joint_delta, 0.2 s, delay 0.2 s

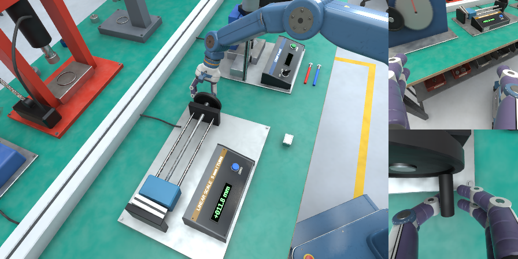R joints 103 65 43 17 -50 -32, 473 -715 34, 39 12 -91, 69 -69 20, 14, tips 0 -18 146, 12 13 147, -12 13 146. L joints 121 41 69 46 -74 -45, 623 328 223, 30 -87 -40, -95 -29 -8, 126, tips 0 75 145, 12 -74 147, -12 -74 147. Torso joints 766. Camera 663 -58 772, -13 -57 -81, -94 34 -9

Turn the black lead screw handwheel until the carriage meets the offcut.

R540511507454498525497t500503499i500501500m500501500 L502501503499501500500
